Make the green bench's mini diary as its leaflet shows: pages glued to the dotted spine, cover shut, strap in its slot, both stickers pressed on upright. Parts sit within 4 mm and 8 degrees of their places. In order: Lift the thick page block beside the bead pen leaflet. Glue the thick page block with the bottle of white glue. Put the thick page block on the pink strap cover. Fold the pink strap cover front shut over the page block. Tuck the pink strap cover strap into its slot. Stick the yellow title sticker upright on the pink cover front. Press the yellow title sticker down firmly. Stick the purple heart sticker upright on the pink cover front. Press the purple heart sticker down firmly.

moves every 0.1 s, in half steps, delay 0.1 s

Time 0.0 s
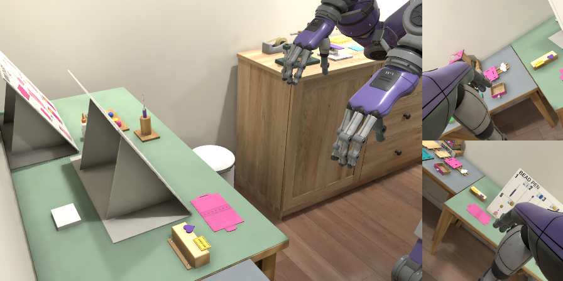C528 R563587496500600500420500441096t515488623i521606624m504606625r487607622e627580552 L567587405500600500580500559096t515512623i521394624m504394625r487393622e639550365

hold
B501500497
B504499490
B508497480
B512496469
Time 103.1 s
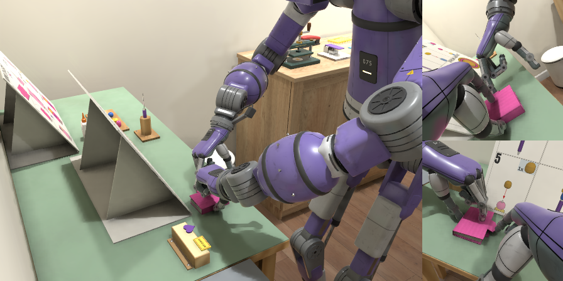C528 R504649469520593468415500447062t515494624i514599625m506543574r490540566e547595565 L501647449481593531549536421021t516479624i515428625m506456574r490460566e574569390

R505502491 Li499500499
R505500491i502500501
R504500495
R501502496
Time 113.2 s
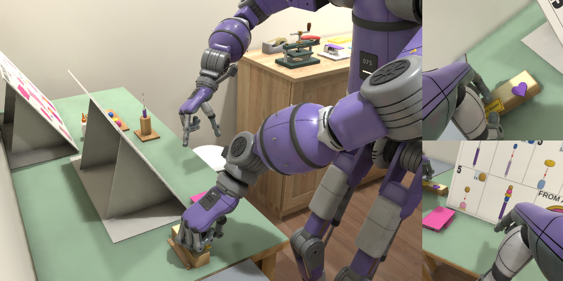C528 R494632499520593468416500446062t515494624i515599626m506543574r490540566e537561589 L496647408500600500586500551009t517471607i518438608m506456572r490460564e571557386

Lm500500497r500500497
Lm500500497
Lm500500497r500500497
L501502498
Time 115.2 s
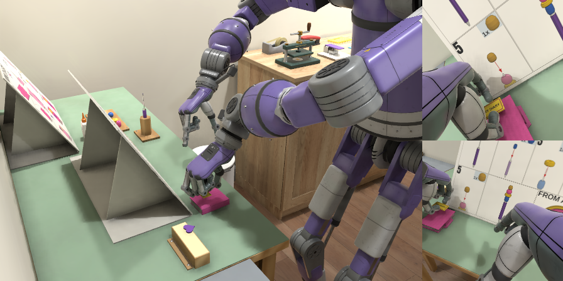C528 R493632499520593468416500446062t515494624i515599626m506543574r490540566e537561589 L496645449500600500584499554009t517470607i518438608m506455565r490458557e557563406

L500502500
hold
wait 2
L500508500499500502500
L500518500
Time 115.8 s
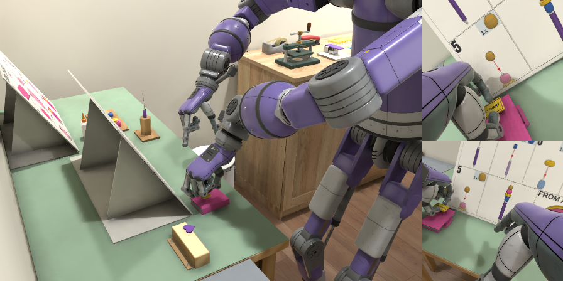C528 R494632499520593468416500446062t515494624i515599626m506543574r490540566e537561589 L496646449500600500584500554009t517470607i518438608m506455565r490458557e557564407

L499520502499502502500
L497516501
L500512500
L500510500i500503499
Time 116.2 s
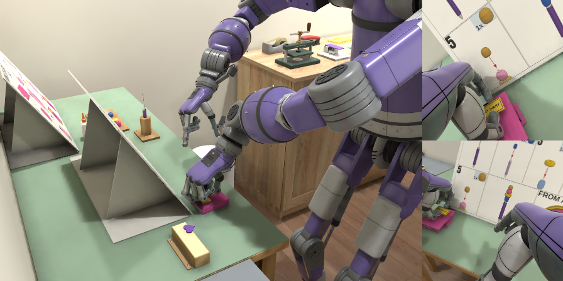C528 R494632499520593468416500446062t515494624i515599626m506543574r490540566e537561589 L496649449499600500584501554009t517470607i518438608m506455565r490458557e557566408

Lt500499500i500501500
Lt500501500i500499500
Lt500502500i500499500
L501502498t500503500i500498500
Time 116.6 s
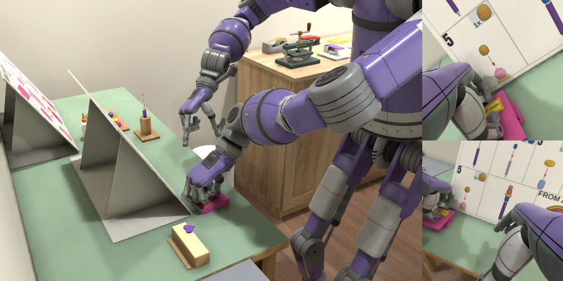C528 R494632499520593468416500446062t515494624i515599626m506543574r490540566e537561589 L496650449499600500584501554009t517470607i518437608m506455565r490458557e558567409

Lt500503500i500497500
Lt500505501i500494500
Lt499505500i499494500
Li499495500
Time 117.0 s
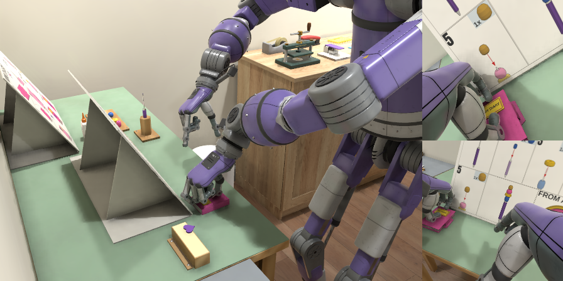C528 R494632499520593468416500446062t515494624i515599626m506543574r490540566e537561589 L496651449499600500584501554014t517474607i518434608m506455565r490458557e558567409

hold
Lt500499500m500501510r500502509
Lt500498500i500502500m500501509r500502508
Lt501496499i501505499m500500504r500501504
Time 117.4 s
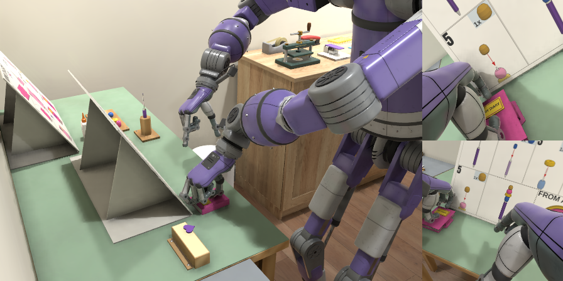C528 R494632499520593468416500446062t515494624i515599626m506543574r490540566e537561589 L496651449499600500584501554019t516477606i517430607m506456566r490459559e558567409

Lm500500497r500500497
Lt501497499m500500497r500500497
Lt500501501i499497501m500500504r500500503
L499490502m500500505
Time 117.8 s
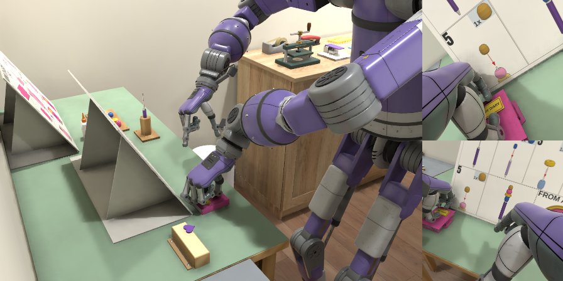C528 R494632499520593468416500446062t515494624i515599626m506543574r490540566e537561589 L496651449499600500584501554012t517473605i518435606m506457570r490460562e558567409

L503484503e495486496
L514488507t500501500
L524498515
L521506512
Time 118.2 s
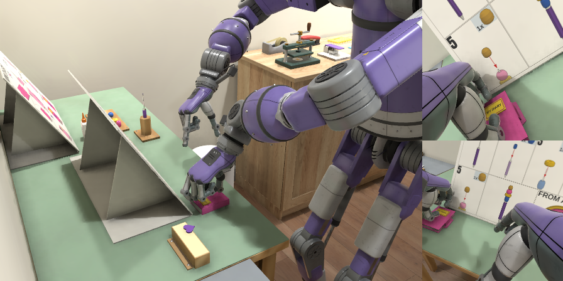C528 R493632499520593468416500446062t515494624i515599626m506543574r490540566e537561589 L497648450499600500584501554016t517475607i517431608m506457574r490460566e557565408

L511510506
L505514504
L501516503
hold
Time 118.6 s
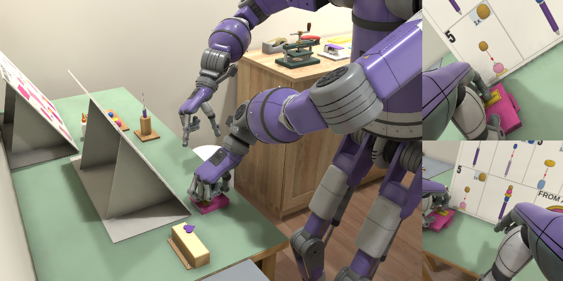C528 R494632499520593468416500446062t515494624i515599626m506543574r490540566e537561589 L500650452499600500584501554016t517475606i517431607m506457574r490460566e558567408

hold
hold
Li499499503
L502498501
L502490501i499499504
